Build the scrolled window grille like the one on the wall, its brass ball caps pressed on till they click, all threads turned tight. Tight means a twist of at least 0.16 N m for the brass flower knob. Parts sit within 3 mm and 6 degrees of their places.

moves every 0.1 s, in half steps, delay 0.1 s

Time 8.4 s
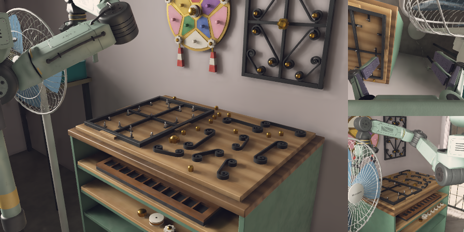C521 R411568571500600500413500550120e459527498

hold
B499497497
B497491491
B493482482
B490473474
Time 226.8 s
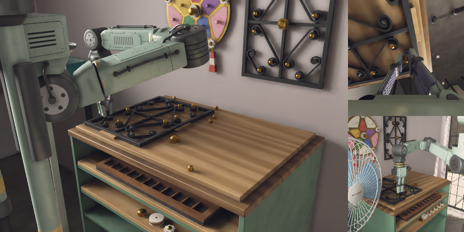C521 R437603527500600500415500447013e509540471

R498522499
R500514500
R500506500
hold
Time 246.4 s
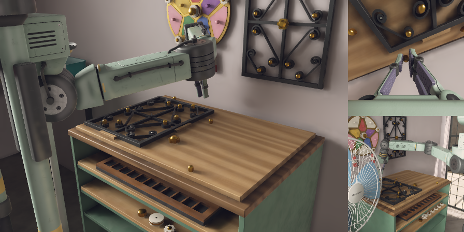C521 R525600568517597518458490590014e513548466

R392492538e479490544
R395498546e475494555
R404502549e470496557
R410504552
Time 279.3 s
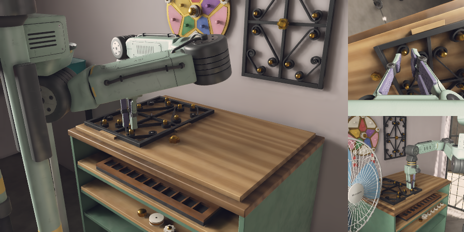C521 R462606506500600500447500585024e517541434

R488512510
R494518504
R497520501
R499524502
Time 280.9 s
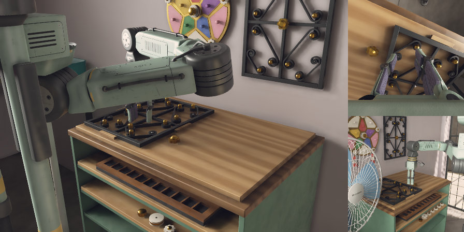C521 R472600504500600500405500530045e517545427

R541500488501422498500
R542500486501420498500
R540500485500422500500e498522471
R542500486500420500500e496512471
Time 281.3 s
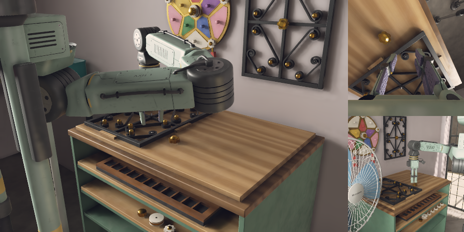C521 R481600501500600500404500473045e517552420

R542500486500422500500e491484467
R544502485501422498500e491486467
R546504485501426498500e492506469
R544510485500432500500e495522474
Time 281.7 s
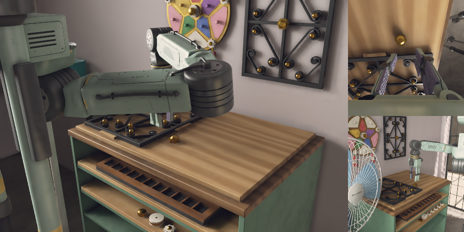C521 R490600498500600500433500426045e516551413

R538516489500444500500
R529524492501456498500
R515528495499474497500
R505528498
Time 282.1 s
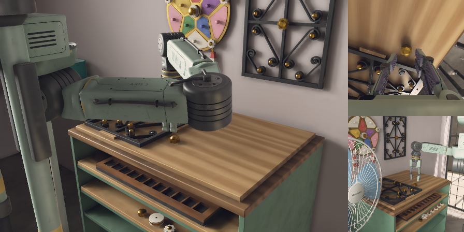C521 R497604496500600501465500406045e515557408

R500520500
R500512500
hold
hold
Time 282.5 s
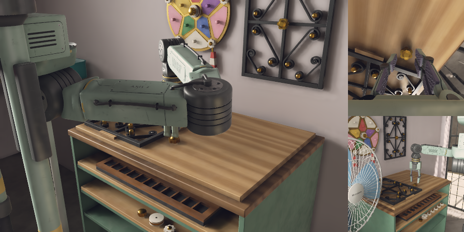C521 R497608496500600500466500406045e515559408

hold
R498514499
R496530499
R496534499
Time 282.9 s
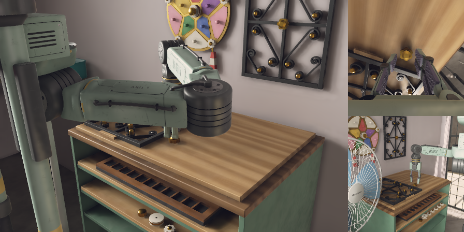C521 R497610496501600500466500406045e515560408

R498526499502502501500
R500514500
R502504501500500500500
hold
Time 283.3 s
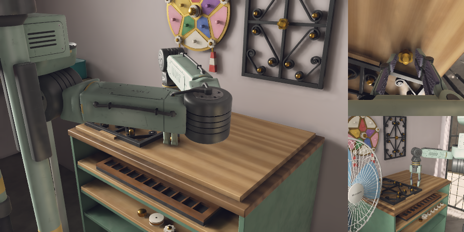C521 R497615496500600501466501406045e514563407

hold
R500500500500500500481
hold
hold
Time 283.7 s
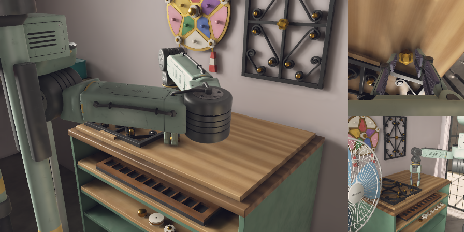C521 R497614496500600500466500406042e514563407

hold
hold
hold
hold
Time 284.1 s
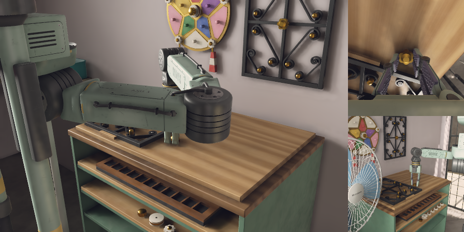C521 R497614496500600500466500406033e514563407

R500500500500500500490
hold
hold
hold
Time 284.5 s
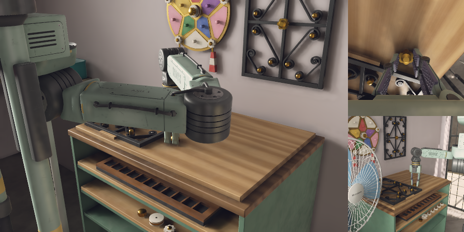C521 R497614496500600500466500406033e514563407

hold
R500486500
R499470502500498500500e501478503
R496452509500484500500e506468513
R490442520500468500500
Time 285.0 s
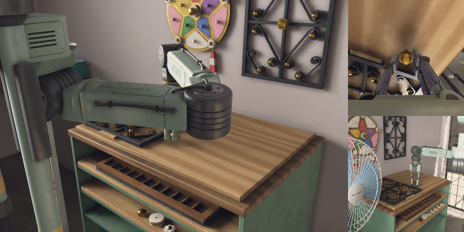C521 R497610496500600500467500405033e514561408

R482444542500450500500
R475456561500436500500e516456572
R471472570500428500500e512448577
R471484570500424500500e509466578
